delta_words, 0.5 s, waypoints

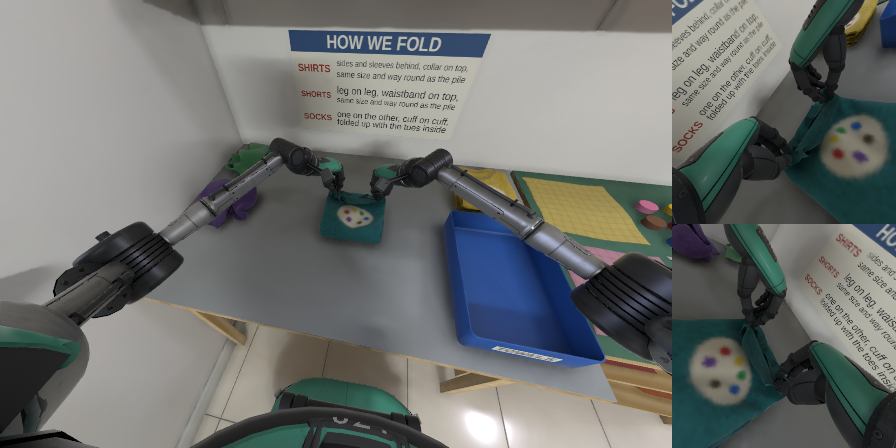R 121 454 490, -5 99 11, -43 -12 89, 0, tips 16 46 124, 22 59 126, 3 57 125, -13 52 122, -27 54 109. L -15 455 521, 8 99 8, -68 11 -73, 0, tips 16 -48 123, 20 -63 125, 3 -58 125, -12 -55 122, -27 -57 109. Base. Head 9 43. Camera 521, -1 76 65, 100 2 0

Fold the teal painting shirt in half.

R right 1 down 12 away 7 tipaway 0t504529484i498482492m501491496r500500500l500500500 L right 1 down 12 away 7 tipaway 1t503473485i500518494m501507497r500500500l500500500 B500500500 E499500
